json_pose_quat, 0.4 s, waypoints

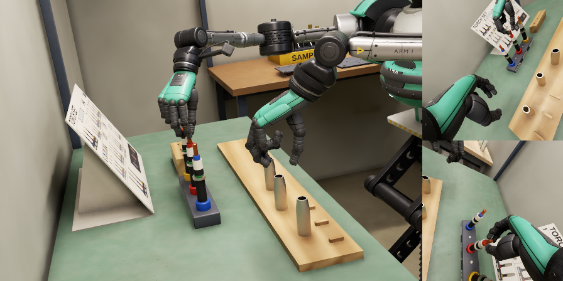R 648 -2 170, -1 -1 -100, 59 80 -1, 10, tips 15 35 125, 24 60 125, 7 59 126, -10 41 66, -21 39 60. L 523 288 180, 0 1 -100, -87 50 1, 34, tips 15 -22 124, 24 -71 125, 6 -71 125, -10 -40 66, -21 -39 59. Base. Camera 774 1106 519, -15 -93 -32, -97 20 -12
{"right": {"position": [0.648, -0.002, 0.170], "rotation": [0.002, -0.313, -0.950, 0.005], "gripper": 0.010, "thumb": [0.015, 0.035, 0.125], "index": [0.024, 0.060, 0.125], "middle": [0.007, 0.059, 0.126], "ring": [-0.010, 0.041, 0.066], "little": [-0.021, 0.039, 0.060]}, "left": {"position": [0.523, 0.288, 0.180], "rotation": [0.001, -0.502, 0.865, 0.004], "gripper": 0.034, "thumb": [0.015, -0.022, 0.124], "index": [0.024, -0.071, 0.125], "middle": [0.006, -0.071, 0.125], "ring": [-0.010, -0.040, 0.066], "little": [-0.021, -0.039, 0.059]}, "base": [0.000, 0.000, 0.000]}

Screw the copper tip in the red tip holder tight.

{"right": {"position": [0.649, -0.002, 0.169], "rotation": [0.003, -0.111, -0.994, 0.001], "gripper": 0.000, "thumb": [0.015, 0.043, 0.123], "index": [0.024, 0.055, 0.124], "middle": [0.006, 0.053, 0.124], "ring": [-0.010, 0.040, 0.065]}, "left": {"position": [0.523, 0.289, 0.180], "index": [0.024, -0.072, 0.125], "ring": [-0.010, -0.041, 0.065], "little": [-0.022, -0.039, 0.059]}}
